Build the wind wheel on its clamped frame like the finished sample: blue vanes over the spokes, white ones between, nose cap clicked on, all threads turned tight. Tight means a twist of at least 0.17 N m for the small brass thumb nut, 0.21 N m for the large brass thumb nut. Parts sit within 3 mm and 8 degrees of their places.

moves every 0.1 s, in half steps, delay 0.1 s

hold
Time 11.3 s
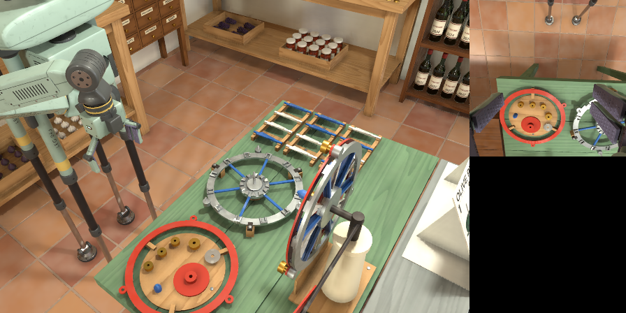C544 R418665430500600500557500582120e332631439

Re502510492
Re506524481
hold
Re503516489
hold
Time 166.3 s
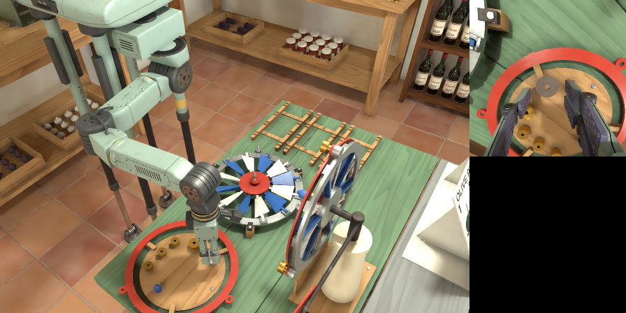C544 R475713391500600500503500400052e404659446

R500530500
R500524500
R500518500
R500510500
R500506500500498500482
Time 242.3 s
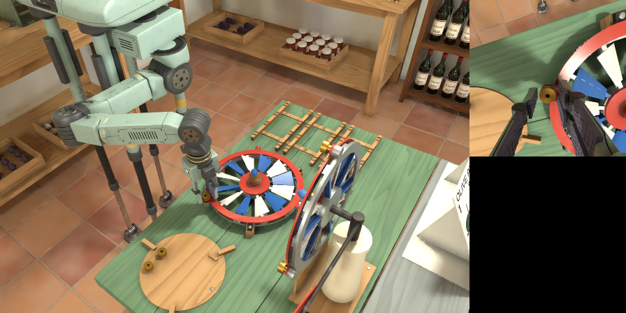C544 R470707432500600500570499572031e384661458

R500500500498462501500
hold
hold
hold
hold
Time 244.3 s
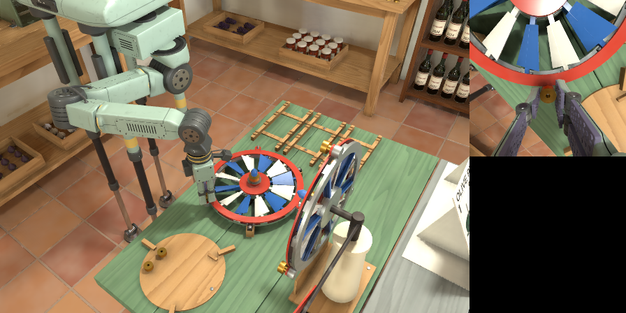C544 R470708432500600500509500400023e384646461

R498500501500626500500
R498500501500628500500
R498500501500626500500
R498500501500624500500e503486505
R498500501500624500500e502494504
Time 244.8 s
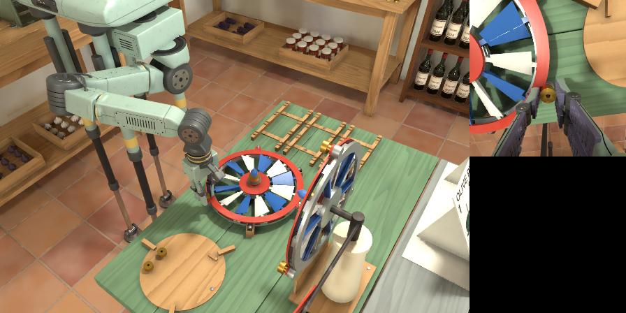C544 R470708432500600500414500448023e385638463

R498500501500626500500e501498502
R498500501500626500500e499504498
R498500501502626499500
R498500501502624499500e499506498
R499500503500614500500e497506499
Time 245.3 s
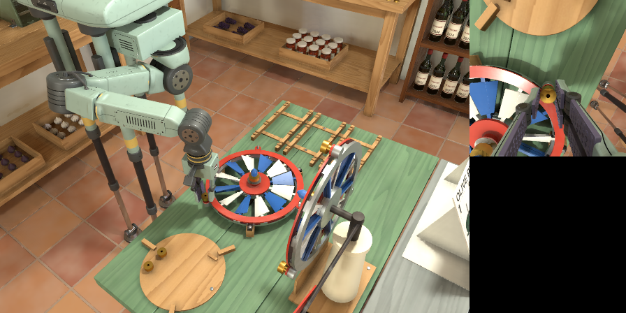C544 R470708432500600500410500544023e385638463

R499500503500598500500
R499500503500570500500
R499500503500542500510
R499500503500520500508
hold
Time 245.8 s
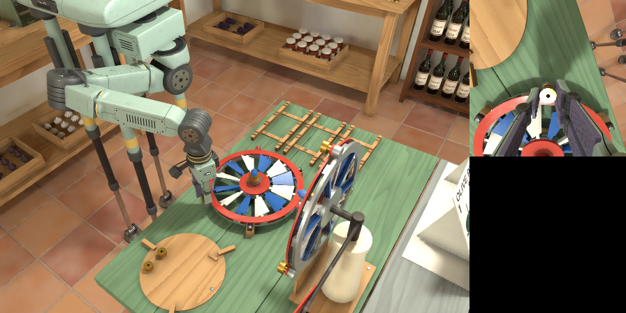C544 R470708432500600500457500590023e386636464

hold
hold
hold
hold
hold
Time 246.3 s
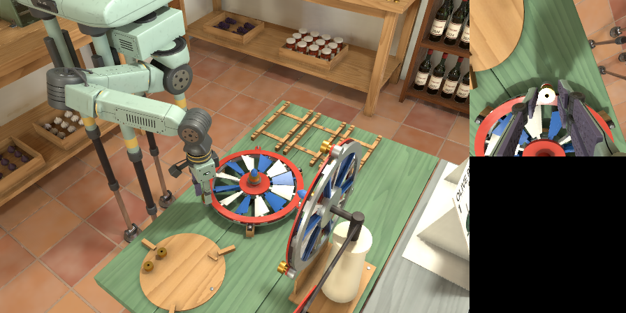C544 R470708433500600500457500591031e386636464

R500500500500494500500
R500500500500464500500
R500500500500430500500
R500500500500404500500
R500500500500388500500
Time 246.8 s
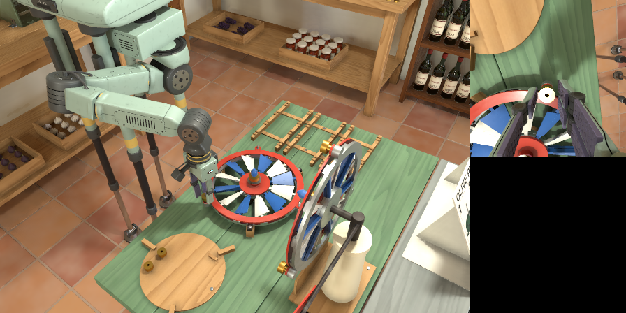C544 R470708433500600500431500572031e385638463

R502500499500380500500
R500502500501378502500
R500502500501378502500e498542488
R500500500500378500500
R500500500500380500500
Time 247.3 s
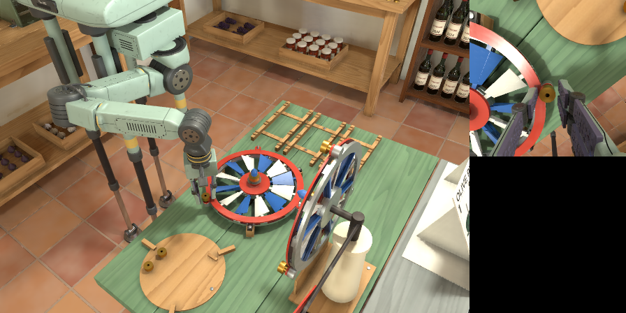C544 R470708433500600500406500465031e384649460

R500500500500380500500
R500500500500378500500
R500500500500378500500
R500500500500380500500
R502500499500380500500
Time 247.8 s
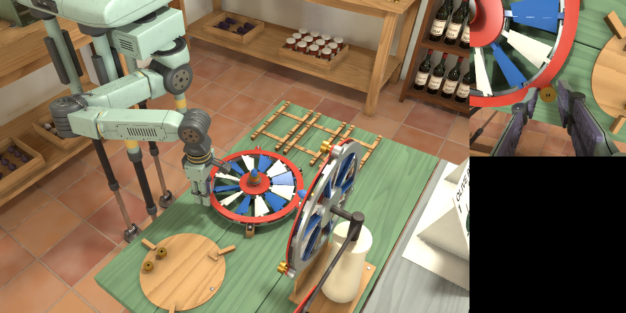C544 R470708433500600500475500403031e384654459

R500500500500378500500
R500500500500380500500
R500500500500378500500
R500500500498378501500e503488501
R500500500500378500500
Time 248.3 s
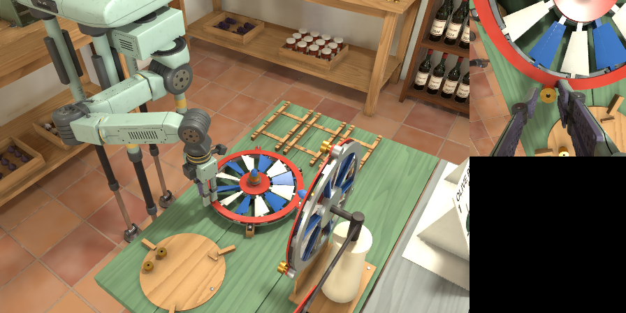C544 R470708432500600500580500440031e384659458

R500500500500380500500
R500500500500378500500
R500500500500378500500e498496501
R500500500500378500500e496480505
R500500500500382500500
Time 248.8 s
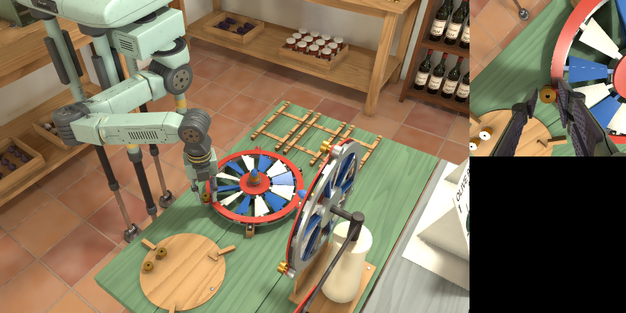C544 R470708433500600500591500542031e384659458

R500500500500404500500
R500500500500430500482
R500500500498464501500
R500500500498486501500
R500500500500498500500
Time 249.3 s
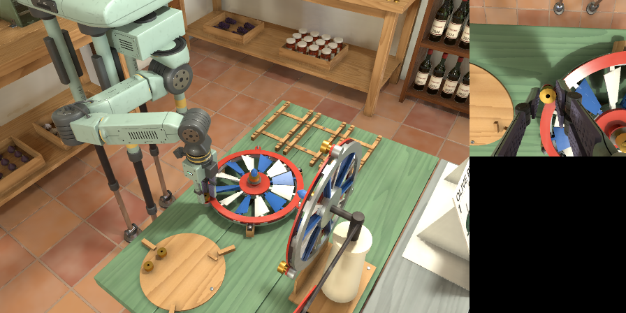C544 R470708432500600500557500582024e384660458

hold
hold
hold
hold
R501500502500534500500
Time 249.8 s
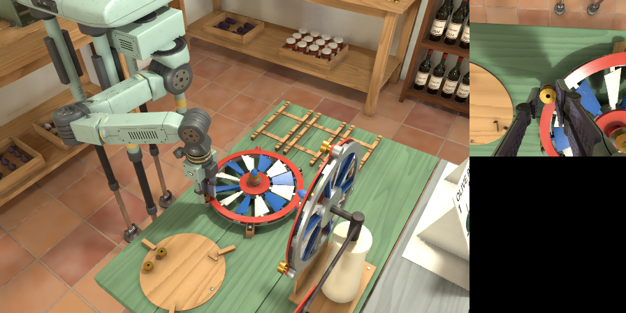C544 R470708432500600500557500582023e384660458

R501500502500572500500
R500500500500602500500
R500500500500618500500
R500500500500622500500
R500500500499628498500
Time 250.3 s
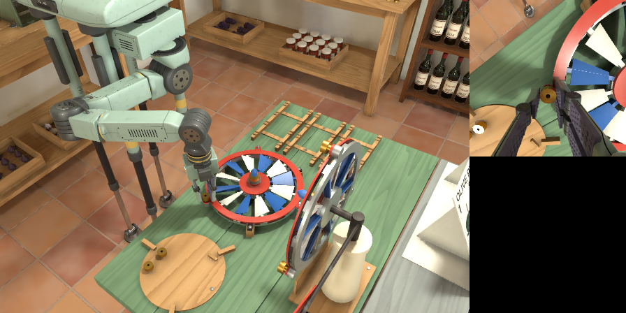C544 R470708433500600500600500510023e384655459

R500500500499626498500
R500500500500628500500
R500500500500628500500
R500500500500628500500
R499500498500626500500
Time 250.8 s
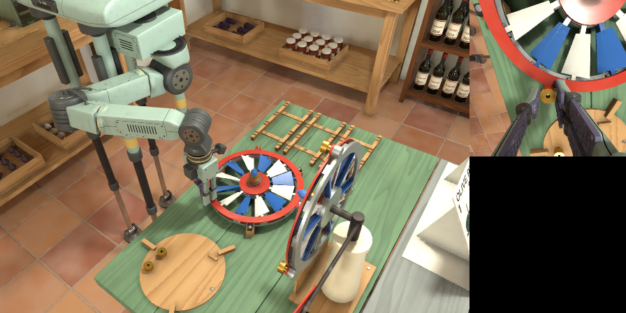C544 R470708433500600500552500415023e384648461

R497500499500628500500
R498500501500626500500
R498502501500626500500
R498502501500628500500
R498502501500626500500e503484505
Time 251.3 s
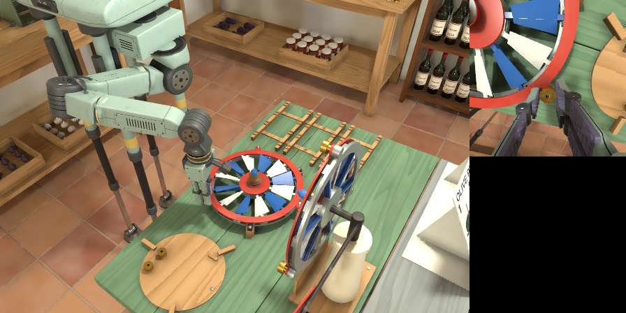C544 R470708432501600500446500416023e385639463

R498502501501628502500e501492502
R498502501501628502500e501504497
R498502501500624500500e499504498
R499502503502626499500
R499502503502626499500e497506499
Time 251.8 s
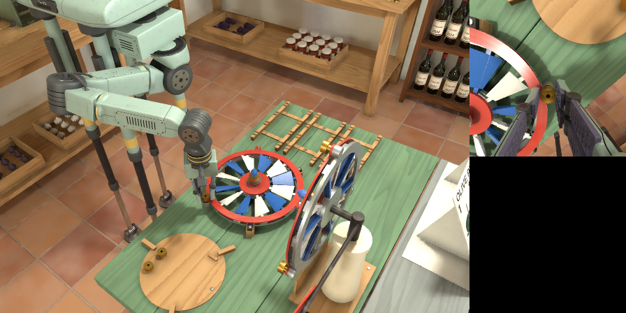C544 R470708432500600500401500512023e385638463

R499502503502624499500
R499502503500614500500e502502499
R499502503500596500500e498514496
R499502503502568499500
R499502503502544499510
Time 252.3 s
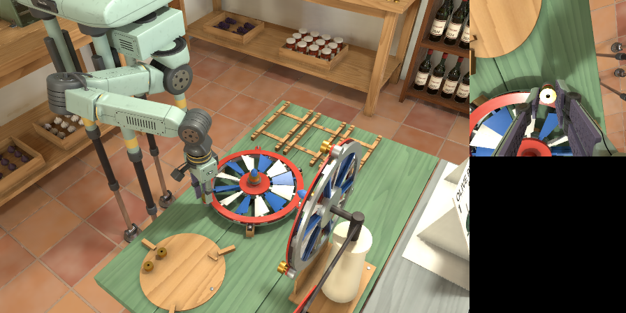C544 R470708432500600500445500584023e385639463

R501502502500520500508
R501500502
R500500500500500500500
R500500500500494500500
R500500500500466500500
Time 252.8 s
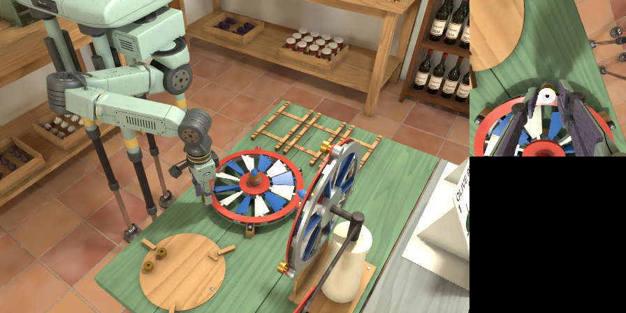C544 R470708432500600500456500590031e385639463

R500500500500432500500
R500500500500402500500e495534491
R500500500500388500500
R500500500500380500500
R500500500501380502500
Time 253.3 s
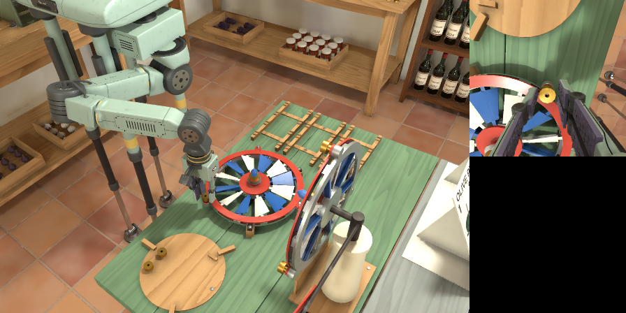C544 R470708432501600500404501528031e384646462

R500500500501380502500
R502500499500380500500
R500500500500378500500e498536492
R500500500500380500500
R500500500500378500500
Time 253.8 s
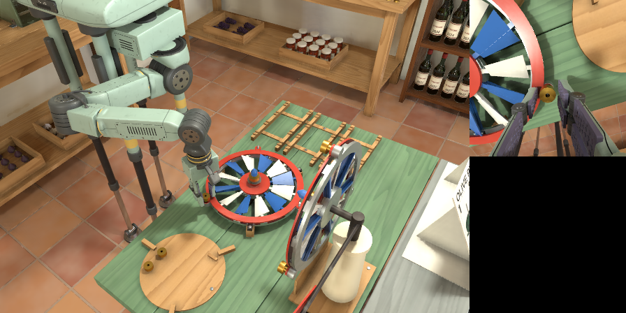C544 R470708433500600500430500429031e384654459

R500500500500380500500
R500500500500378500500
R500500500500380500500
R500500500500378500500
R500500500500378500500e500500500
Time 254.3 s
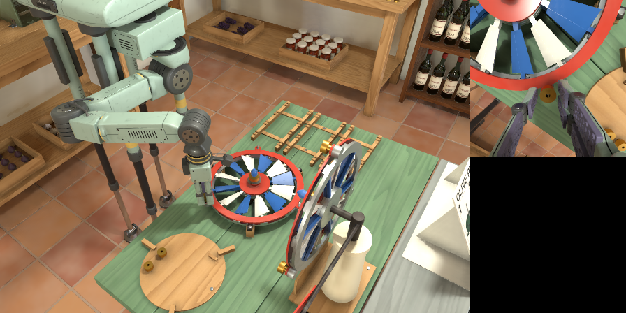C544 R470708432500600500518500402031e384659458

R500500500500378500500e501486502
R500500500498380501500
R500500500498378501500
R500502500500380500500
R500500500500380500500e499488503
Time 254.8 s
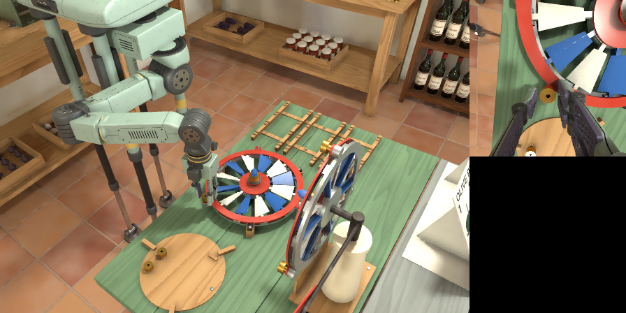C544 R470708432500600500595500469031e384659458

R500500500500380500500
R500498500500378500500
R500500500500382500500
R500500500500406500500
R500502500500430500482
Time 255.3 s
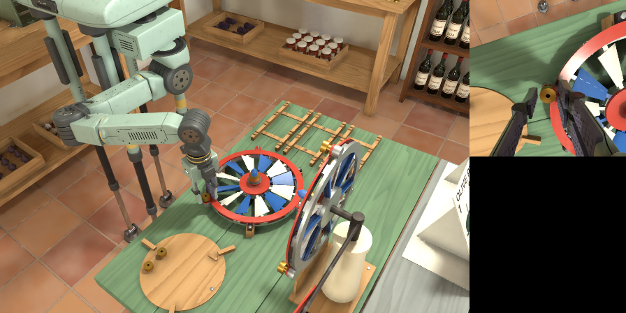C544 R470708432501600500574500567031e384661458

R500500500501462502500
hold
hold
hold
hold
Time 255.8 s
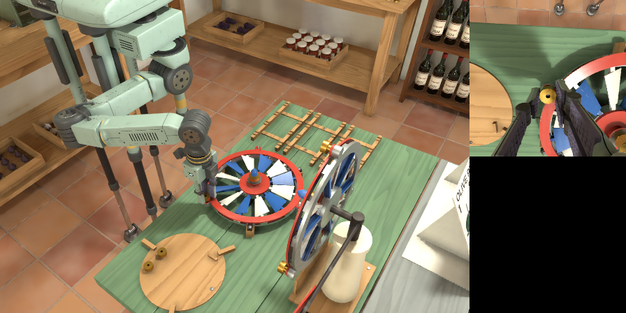C544 R470708432500600501557500582023e385662458

hold
hold
R501500502499534498500
R501500502499572498500
R500500500500602500500
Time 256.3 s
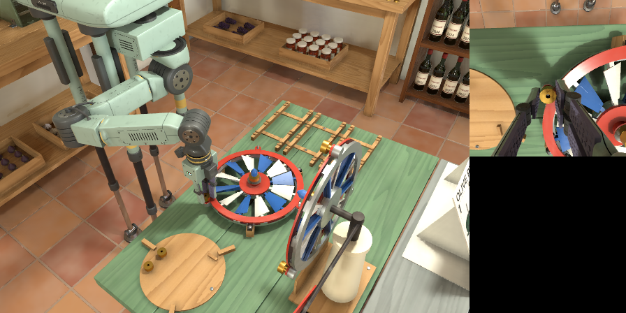C544 R470708432500600500575500567023e384661458

R500500500500616500500
R500500500500626500500
R500500500500626500500
R500500500500628500500
R500500500500626500500
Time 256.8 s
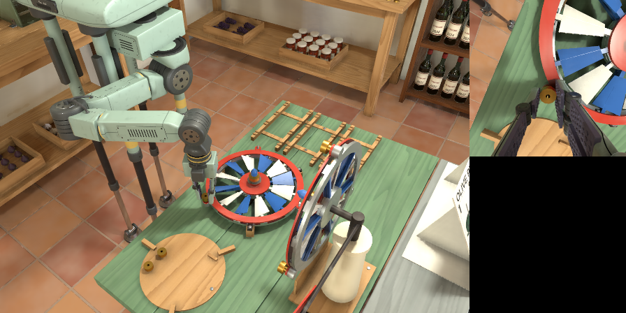C544 R470708433500600500597500477023e384656459

R500500500500628500500
R500500500500628500500
R500500500500628500500
R498500501500628500500
R498500501500626500500
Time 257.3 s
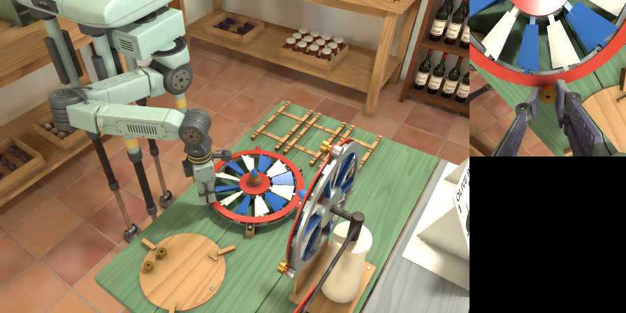C544 R470708432500600500511500401023e384647461

R498500501500628500500
R498500501500624500500
R498500501500626500500
R498500501501626502500e506472506
R498500501503626501500e503492501
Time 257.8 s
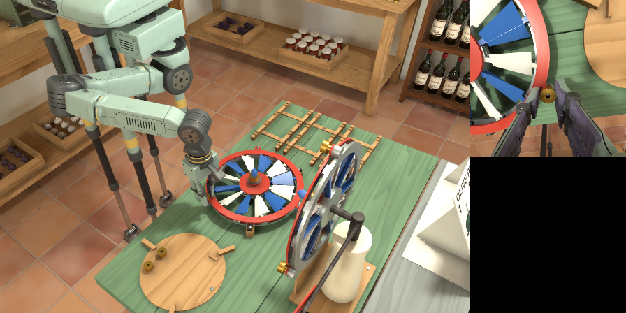C544 R470708432500600500414500448023e385639463

R498500501502626499500e501494502
R499500503500628500500e497506499
R499500503500626500500
R499500503500624500500e497506499
R499500503502612499500e496512497
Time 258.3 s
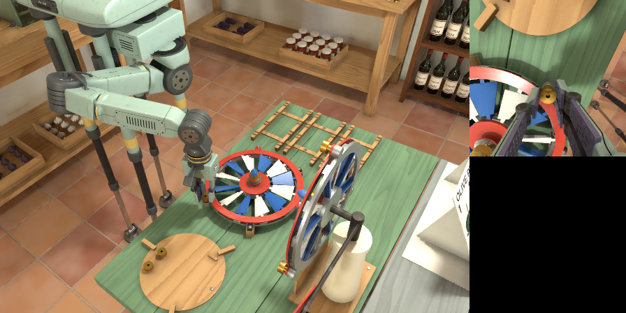C544 R470708432500600500410500544023e385638463

R499500503502598499500
R499500503502570499500
R499500503500542500510
R501500502500520500508
hold
